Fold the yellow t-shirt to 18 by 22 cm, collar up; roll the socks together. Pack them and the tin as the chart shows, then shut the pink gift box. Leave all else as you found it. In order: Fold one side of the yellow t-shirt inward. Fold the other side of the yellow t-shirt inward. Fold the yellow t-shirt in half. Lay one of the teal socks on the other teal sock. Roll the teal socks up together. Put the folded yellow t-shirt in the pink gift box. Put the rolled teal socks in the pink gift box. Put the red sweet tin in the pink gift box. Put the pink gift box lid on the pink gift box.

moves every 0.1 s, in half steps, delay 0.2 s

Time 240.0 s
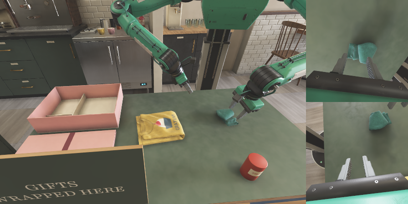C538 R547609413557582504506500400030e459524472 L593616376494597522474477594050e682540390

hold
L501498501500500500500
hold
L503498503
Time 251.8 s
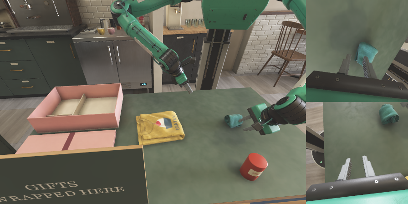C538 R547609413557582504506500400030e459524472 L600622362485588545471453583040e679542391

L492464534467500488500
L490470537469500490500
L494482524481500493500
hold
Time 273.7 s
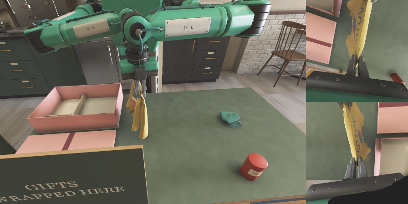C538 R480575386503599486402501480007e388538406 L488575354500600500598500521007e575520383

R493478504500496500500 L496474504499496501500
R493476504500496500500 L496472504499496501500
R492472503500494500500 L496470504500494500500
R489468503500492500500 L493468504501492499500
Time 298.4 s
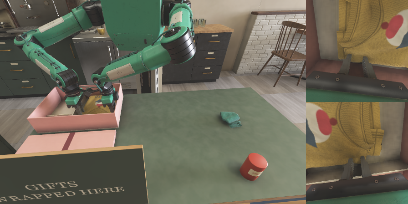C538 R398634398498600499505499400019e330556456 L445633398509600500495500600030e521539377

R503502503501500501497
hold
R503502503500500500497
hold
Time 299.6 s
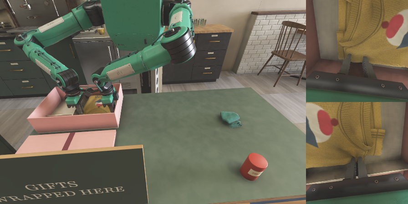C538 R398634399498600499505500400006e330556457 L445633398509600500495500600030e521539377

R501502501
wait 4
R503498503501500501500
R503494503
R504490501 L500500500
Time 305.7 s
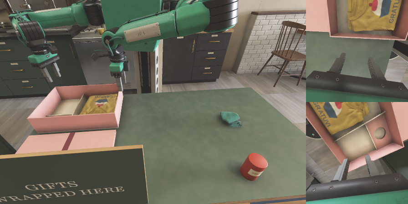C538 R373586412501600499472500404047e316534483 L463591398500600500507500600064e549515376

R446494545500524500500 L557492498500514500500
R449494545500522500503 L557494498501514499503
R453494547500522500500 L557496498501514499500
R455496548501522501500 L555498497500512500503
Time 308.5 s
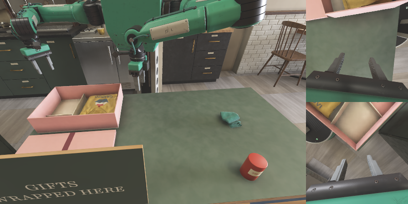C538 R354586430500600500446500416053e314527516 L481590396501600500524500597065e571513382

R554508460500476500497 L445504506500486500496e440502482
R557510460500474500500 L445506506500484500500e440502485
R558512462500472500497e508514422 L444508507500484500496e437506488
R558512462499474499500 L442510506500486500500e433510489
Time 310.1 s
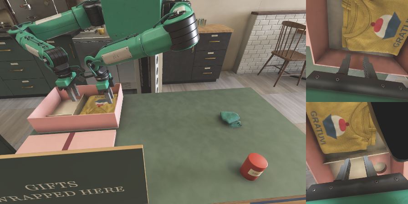C538 R397613401505600501505500400035e325548461 L443617400510600501494500600033e521529376

R503548503 L503542503
R501540501 L503534500
R503536500 L503530503499500501497
R501530501 L501526501
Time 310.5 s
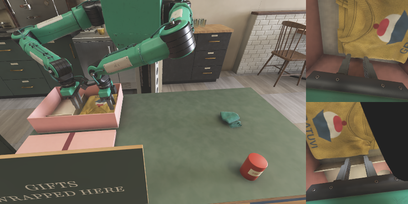C538 R398625401505600501505500400035e326552461 L443626400510600501494500600033e520535376

R503520503 L501518501
R501510501 L501510501
hold
hold
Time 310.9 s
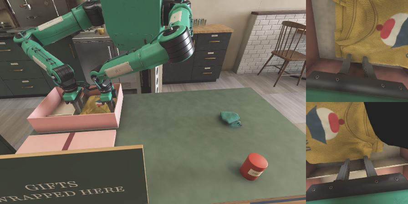C538 R398630401505600500505500400035e327554461 L443631400509600500494500600030e519538377

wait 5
R501504501 L501500501
R504508501 L501502501501500501500
R504510501 L501504501
R503508503500500500497 L503504500
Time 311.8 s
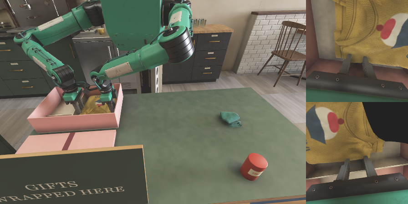C538 R398631401505600500505500400035e327555461 L443631400509600500495500600030e519538377

R503508503 L504506501
R501508501 L503506503
hold
R501500501
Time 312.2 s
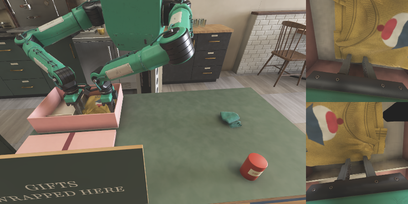C538 R398633401505600500505500400032e328556461 L443632400509600501495499600030e520539377

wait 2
R501498501500500500503
hold
R501498501499500501497
hold
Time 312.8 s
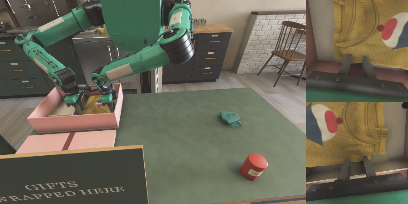C538 R398634401505600500505500400035e328556461 L443633400509600501494499600030e519539377

hold
hold
R503500500
hold
R501502501
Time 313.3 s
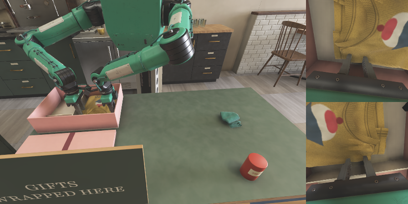C538 R398634401505600500505500400032e328556461 L443633400509600501494499600030e519539377

R501502501500500500497
R503502506
R502500510500502500497
R500500511
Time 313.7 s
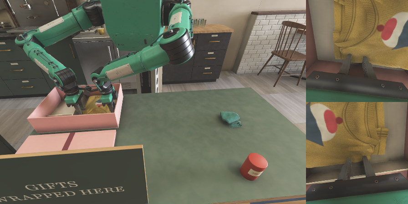C538 R398634401505600500506500400029e328557461 L443633400509600501494499600030e519539377

R500500511500500500497 L501500501
R502500510
R502500510501500501497
R502500510
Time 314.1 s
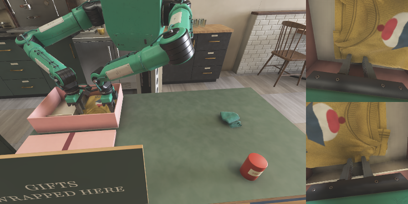C538 R398634403505600500505500400023e327556462 L443633400509600501494499600030e519539377

R502502510500500500497
hold
R502500504500500500497
hold
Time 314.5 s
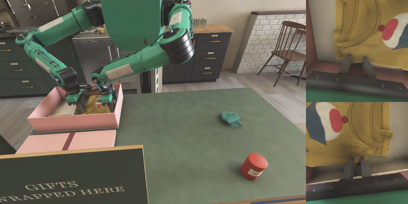C538 R398634404505600500505500400018e327556463 L443633400509600501495499600030e519539377

R501500501500500500497
hold
R501502501501500501497
hold
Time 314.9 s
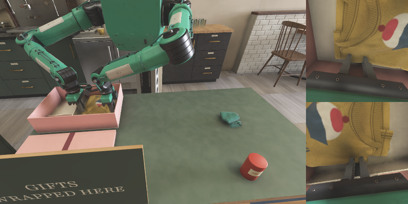C538 R398634404505600500505500400013e327556463 L443633400509600501495499600030e519539377

R504500501500500500497
hold
R503500503500498500497
hold
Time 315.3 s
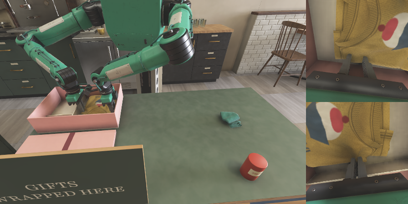C538 R398634404505600500505500400006e327557463 L443633400509600501495499600030e519539377

R501502501
hold
hold
R501500501500500500507
hold
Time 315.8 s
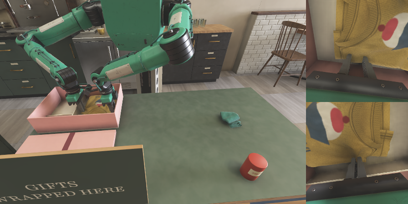C538 R398635404505600500505500400003e327557463 L443633400509600501495499600030e519539377

hold
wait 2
R503494503
R504488501 L501502501499502501500
R507486498
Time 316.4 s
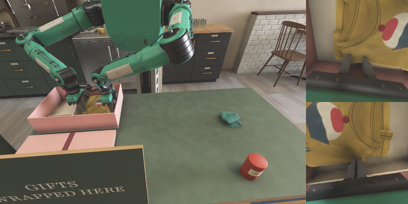C538 R398634404505600500505500400004e327556463 L443633400509600501495499600030e519539377

R511486497 L500502500
R517490497
R520492497 L497500500
R520494497 L496500502
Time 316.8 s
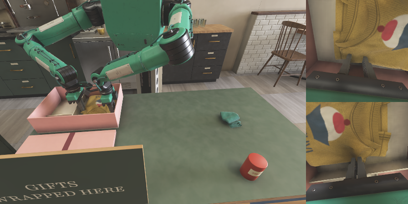C538 R399632404505600500505500400004e327556462 L443633400508600501495500600030e519540377

R520498497 L496500502
R518500498 L496500502
R514502500 L497502500
R508504500
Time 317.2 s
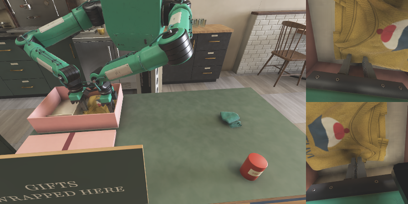C538 R403631403505600500505500400004e329557459 L442633400508600501495500600030e519540377

R504504501 L499500501
hold
hold
hold
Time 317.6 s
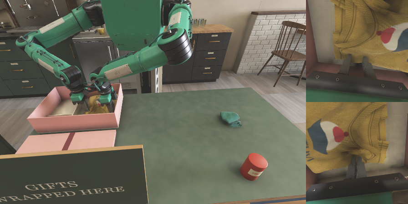C538 R405632403505600500505500400004e330558458 L441633400508600501496500600029e518540377

hold
R503498500501502501510
R503498497501502501512
R504498493
R503498491499500501510
R501498490
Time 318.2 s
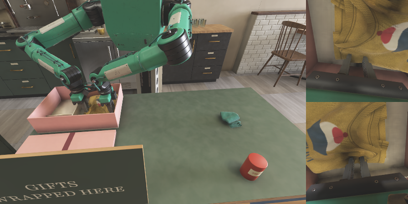C538 R405632403505600501505501400016e330558457 L441633400508600500495500600030e518540377

R503496491
R503494494
R501492499
R501486501 L501494501
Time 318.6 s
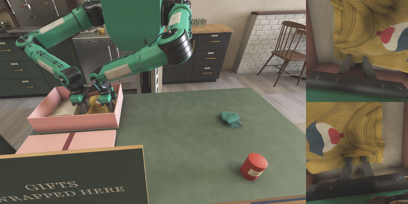C538 R405632400504600500505500400026e331558456 L441633400508600500495500600029e518540377

R501482501 L501488501
R501476501 L501478501
R501468501 L501468501e500476497
R501458501 L503456500
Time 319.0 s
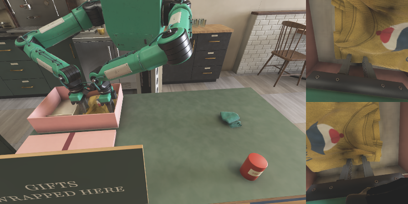C538 R405629400504600500504500400026e330557456 L441631400508600500495500600030e519539377

R501454501 L503452500499500499500
R501470501 L501468501
R503488503 L501488501
hold
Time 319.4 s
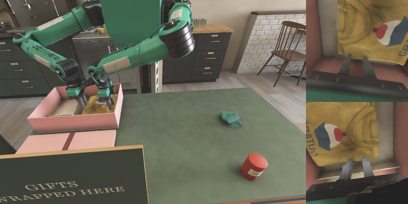C538 R405620400504600500504500400026e329554456 L441622400509600500495501600030e519532376

hold
R501492501 L501484501501500501503
R501482501 L501470501500500503505
R501476501 L501460501500500503500
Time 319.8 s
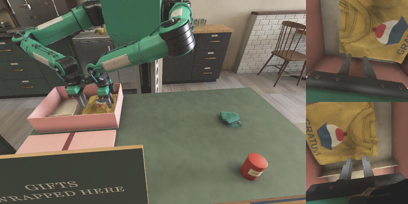C538 R405620400504600500504500400026e329553456 L441622400509600500495500600030e520532376

R500474500500498503503 L501456501500500503503
R500470500 L501454501500500503500
R500468500 L503452500500498506504
R499466501500500503500e497480494 L504452501e518472498
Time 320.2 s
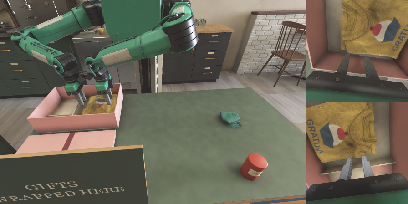C538 R405615400503600500505500400029e329551455 L441613400506600500495500600038e522527376

R500464503 L510454501500500503505e521470498
R499464501500500503500 L524454498500500503500e535472498
R496466502500500503500 L541456497500498503505e552474497
R494468503497504503503 L562458495500498503500e569474500
